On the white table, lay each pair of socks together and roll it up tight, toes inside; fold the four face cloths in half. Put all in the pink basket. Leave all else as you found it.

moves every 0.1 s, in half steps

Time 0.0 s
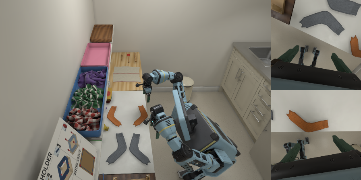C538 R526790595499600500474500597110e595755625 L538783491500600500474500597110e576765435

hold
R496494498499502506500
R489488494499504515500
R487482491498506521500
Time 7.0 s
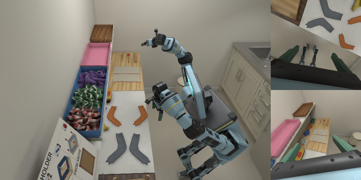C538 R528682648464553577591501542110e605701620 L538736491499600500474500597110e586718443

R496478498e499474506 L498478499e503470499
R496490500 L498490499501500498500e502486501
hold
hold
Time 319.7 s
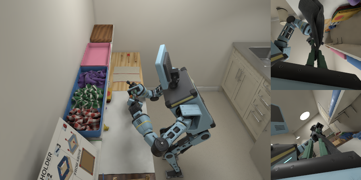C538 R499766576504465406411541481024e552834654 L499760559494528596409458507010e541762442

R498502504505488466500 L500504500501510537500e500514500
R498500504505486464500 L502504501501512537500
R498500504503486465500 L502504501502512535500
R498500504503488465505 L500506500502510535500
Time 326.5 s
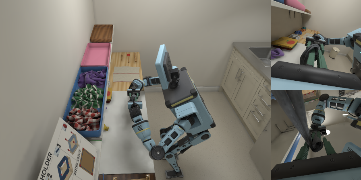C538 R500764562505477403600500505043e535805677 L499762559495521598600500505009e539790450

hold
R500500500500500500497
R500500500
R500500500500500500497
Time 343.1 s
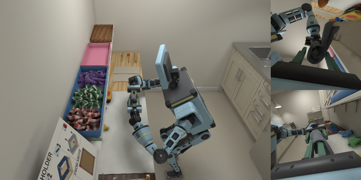C538 R500764562505511401400500495013e530809666 L498764559495493600400500495062e545795447

L500500500500500500497
hold
L500500500500500500497
hold
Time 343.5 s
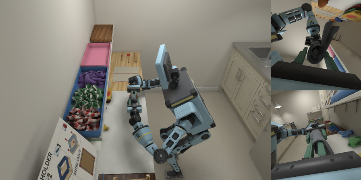C538 R500764562505511401400500495013e530809666 L498764559495493600400500495056e545795447

L500500500500500500497
hold
L500500500500500500497
hold
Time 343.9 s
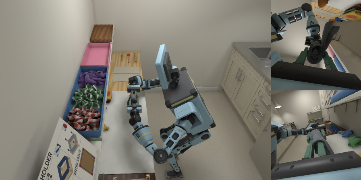C538 R500764562505511401400500495013e530809666 L498764559495493600400500495050e545795447

L500500500500500500497
hold
L500500500500500500497
hold
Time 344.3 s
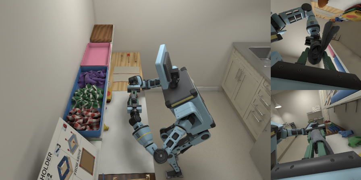C538 R500764562505511401400500495013e530809666 L498764559495493600400500495044e545795447

L502500501500500500497
hold
L500500500500500500497
hold
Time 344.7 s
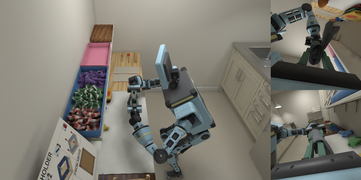C538 R500764562505511401400500495013e530809666 L499764559495493600400500495038e545795447

L500500500500500500497
L500500500
L500500500500500500497
hold
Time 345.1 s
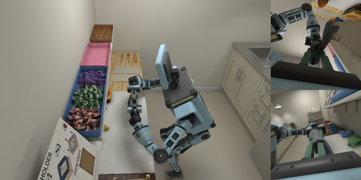C538 R500764562505511401400500495013e530809666 L499764559495493600400500495032e545795447

L500500500500500500497
hold
L500500500500500500497
hold
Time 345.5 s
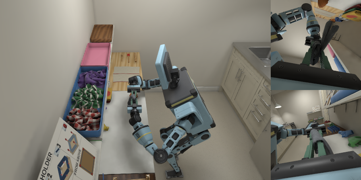C538 R500764562505511401400500495013e530809666 L499764559495493600400500495027e545795447

L500500500500500500497
hold
L500500500500500500497
hold
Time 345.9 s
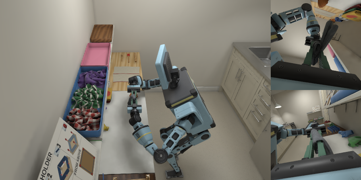C538 R500764562505511401400500495013e530809666 L499764559495493600400500495021e545795447

L500500500500500500497
hold
hold
L500500500500500500497
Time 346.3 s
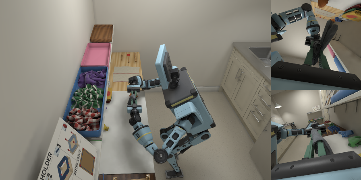C538 R500764562505511401400500495013e530809666 L498764559495493600400500495019e545795447

hold
hold
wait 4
R500500500500500500510
R500500500500500500505
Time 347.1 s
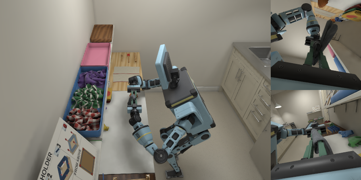C538 R500764562505511401400500495022e530809666 L498764559495493600400500495018e545795447

hold
hold
hold
hold
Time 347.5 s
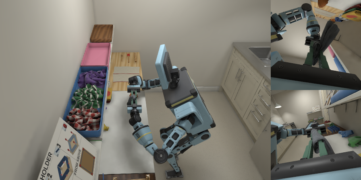C538 R500764562505511401400500495018e530809666 L498764559495493600400500495018e545795447

R499500502
R500500509
R500498516
R499496522
